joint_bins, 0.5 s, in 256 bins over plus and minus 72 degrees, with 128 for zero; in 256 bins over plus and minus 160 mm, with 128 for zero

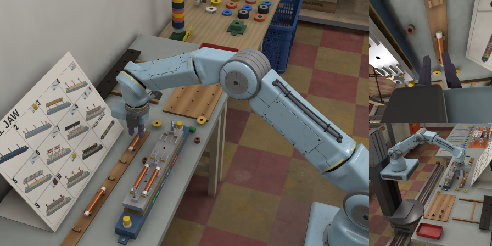R joints 17 55 11 63 -30 74 -115, 704 -134 71, 0 0 -100, 100 -3 0, 21. Torso joints 505. Base. Camera 237 784 1003, 25 -71 -66, -94 -33 0

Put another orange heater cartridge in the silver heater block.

130 134 127 119 127 131 124 74 128 128 128 128
